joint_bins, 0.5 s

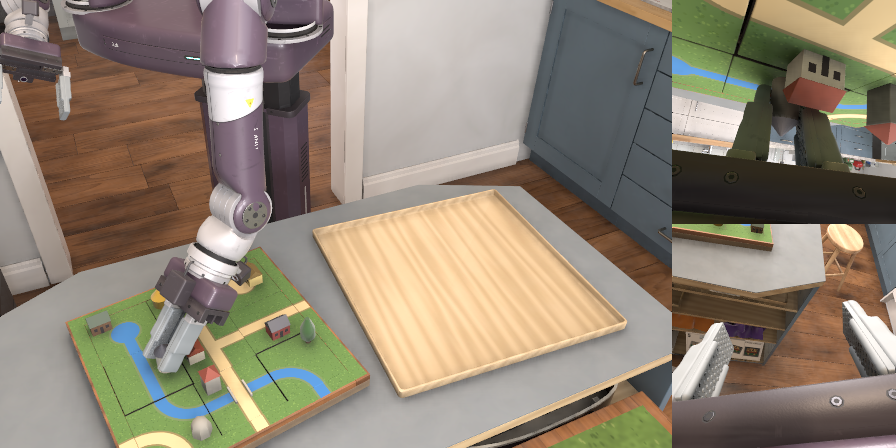R joints 55 16 58 131 -78 -63 122, 288 -177 210, 70 51 -50, 71 -56 43, 94. L joints 15 54 39 76 -45 -36 11, 565 228 49, 65 -25 -72, 36 93 0, 23. Torso joints 836. Base. Camera 993 633 688, -74 -28 -61, -35 94 0

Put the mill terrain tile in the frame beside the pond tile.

128 128 128 128 128 128 128 255 129 128 129 127 129 127 125 104 128 128 128 128
